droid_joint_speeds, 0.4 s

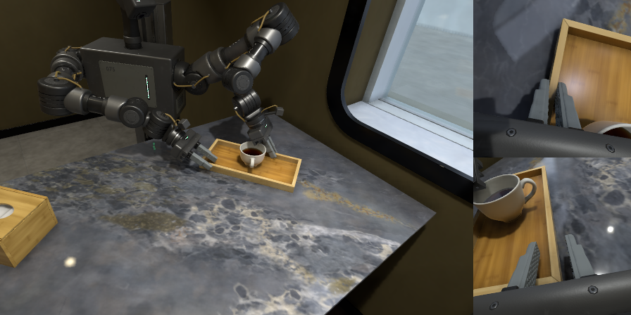R joints 95 -22 -97 81 -22 -17 -74, 414 390 33, 15 88 -45, 99 -17 0, 36. L joints -8 132 -8 141 -72 -11 46, 300 590 24, 10 55 -83, 98 -17 0, 10. Torso joints 436. Camera 1167 540 612, -81 -7 -59, -14 99 7

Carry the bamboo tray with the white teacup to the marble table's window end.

[0.25, 0.15, 0.24, 0.23, -0.25, 0.03, 0.22, 0.67, -0.03, -0.03, -0.02, -0.01, 0.00, -0.04, 0.01, 1.00, -0.001]
